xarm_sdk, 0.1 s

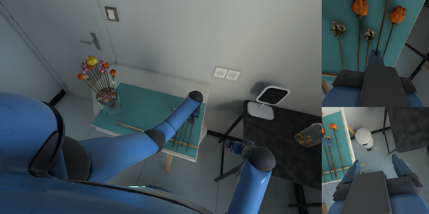R 460 -220 179, 53 0 -85, 0 -100 0, 94. L 606 36 52, 5 0 -100, 6 -100 0, 4. Base. Head 22 54. Camera 99 27 833, 54 22 -81, 37 -93 0
right.set_servo_cartesian([459.7, -220.3, 178.6, 179.9, -32.1, -0.2])
right.set_gripper_position(850)
left.set_servo_cartesian([606.1, 36.0, 52.1, 179.8, -3.0, 3.6])
left.set_gripper_position(34)
base.move(0.0, 0.0, 0.0)
head.move(21.9, 54.0)

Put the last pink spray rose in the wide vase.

right.set_servo_cartesian([459.1, -220.1, 178.9, 179.8, -32.1, -0.2])
left.set_servo_cartesian([598.3, 61.6, 87.8, 180.2, -10.0, 3.6])
left.set_gripper_position(0)
base.move(-0.2, 0.0, 0.0)
